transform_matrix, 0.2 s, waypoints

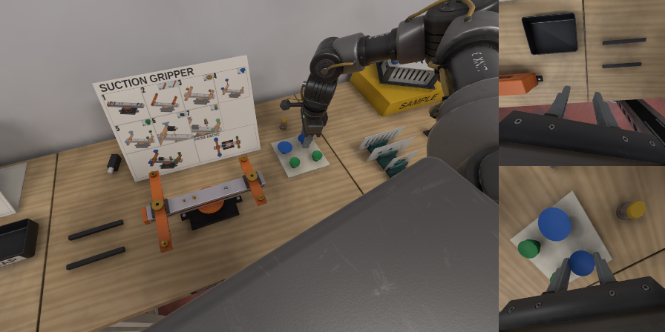R 472 -461 904, 1 0 -100, 86 -51 1, 42. L 460 380 1057, 0 0 -100, -47 -88 0, 43. Base. Head -30 56. Camera 112 -36 1519, 48 -28 -83, -50 -86 0
right matrix: 0.507 0.862 0.008 0.472 0.862 -0.507 -0.004 -0.461 0.000 0.009 -1.000 0.904; gripper: 0.042
left matrix: 0.884 -0.468 0.001 0.460 -0.468 -0.884 0.002 0.380 0.000 -0.003 -1.000 1.057; gripper: 0.043
base: 0.000 0.000 0.000
head: -0.527 0.977

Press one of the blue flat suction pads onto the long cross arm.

right matrix: 0.507 0.862 0.006 0.468 0.862 -0.507 -0.004 -0.449 0.000 0.007 -1.000 0.933; gripper: 0.040
left matrix: 0.884 -0.468 0.001 0.460 -0.468 -0.884 0.002 0.381 0.000 -0.003 -1.000 1.057
head: -0.525 0.976
